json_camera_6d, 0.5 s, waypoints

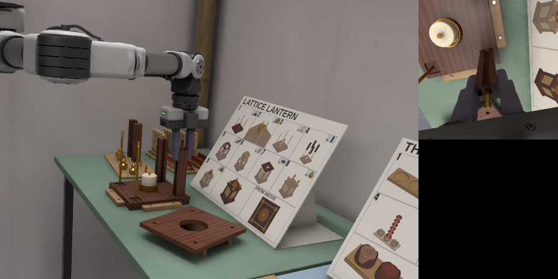R -69 39 1159, -8 97 21, 86 -4 50, 24. Base. Camera 420, 9 -97 -22
{"arm": {"position": [-0.069, 0.039, 1.159], "rotation": [-0.496, -0.226, 0.838, 0.864, -0.038, 0.501], "gripper": 0.024}, "base": [0.000, 0.000, 0.000]}

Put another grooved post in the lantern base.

{"arm": {"position": [-0.069, 0.039, 1.159], "rotation": [-0.496, -0.226, 0.838, 0.864, -0.039, 0.501], "gripper": 0.040}, "base": [0.000, 0.000, 0.000]}
